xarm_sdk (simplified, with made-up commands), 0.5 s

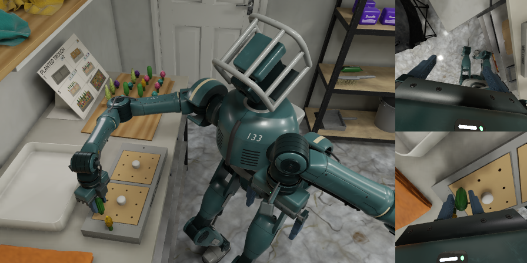R 530 -240 93, 0 0 -100, -93 -38 0, 35. L 320 260 352, 0 0 -100, 0 -100 0, 110. Base. Camera 727 416 960, -54 -53 -66, -71 70 2
right.set_servo_cartesian([530.1, -239.6, 93.4, 179.9, 0.1, -67.8])
right.set_gripper_position(267)
left.set_servo_cartesian([319.6, 259.6, 351.8, 180.0, 0.0, 0.0])
left.set_gripper_position(850)
base.move(0.0, 0.0, 0.0)

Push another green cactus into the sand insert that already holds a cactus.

right.set_servo_cartesian([514.8, -257.4, 171.1, 179.8, 0.2, -68.6])
left.set_servo_cartesian([319.6, 259.5, 352.1, 180.0, 0.0, 0.0])
base.move(0.1, 0.0, 0.0)
